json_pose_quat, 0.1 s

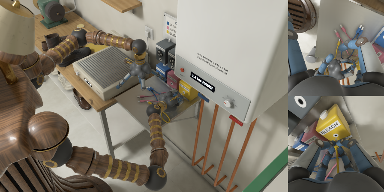R 859 75 913, 85 40 -35, -26 -26 -93, 9, tips 0 -14 178, 15 0 179, 0 15 178, -14 0 178. L 663 187 1010, 0 -1 -100, 29 96 -1, 29, tips 0 24 163, 146 0 157, 0 -24 163, -146 0 158. Base. Camera 143 -917 2115, 31 64 -70, 88 -47 -4
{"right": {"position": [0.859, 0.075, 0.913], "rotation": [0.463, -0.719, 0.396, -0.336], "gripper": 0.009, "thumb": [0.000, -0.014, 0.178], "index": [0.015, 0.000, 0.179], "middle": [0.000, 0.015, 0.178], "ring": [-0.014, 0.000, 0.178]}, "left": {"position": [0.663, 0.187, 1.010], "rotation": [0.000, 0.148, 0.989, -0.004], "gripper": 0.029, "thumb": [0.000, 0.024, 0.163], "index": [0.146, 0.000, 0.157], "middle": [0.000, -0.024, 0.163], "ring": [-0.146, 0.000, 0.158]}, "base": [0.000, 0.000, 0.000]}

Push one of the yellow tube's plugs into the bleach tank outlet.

{"right": {"position": [0.870, 0.079, 0.914], "rotation": [0.456, -0.718, 0.403, -0.338], "gripper": 0.000, "thumb": [0.001, 0.011, 0.161], "index": [-0.024, -0.002, 0.148], "middle": [-0.004, -0.023, 0.148], "ring": [0.022, 0.005, 0.151]}, "left": {"gripper": 0.028, "middle": [0.000, -0.025, 0.163], "ring": [-0.146, 0.000, 0.157]}}
